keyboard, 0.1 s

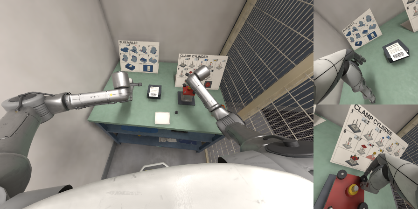R 308 618 634, -1 100 0, 43 1 90, 9, tips 16 33 134, 17 69 135, 7 47 73, -10 44 65. L -173 547 493, 0 100 0, 16 0 -99, 104, tips 9 10 133, 25 -112 135, 6 -113 135, -11 -113 131. Base. Camera 756, 0 82 58, 100 0 0

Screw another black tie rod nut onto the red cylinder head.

R> e9 x9 thumb 0 -3 0 index 0 2 1
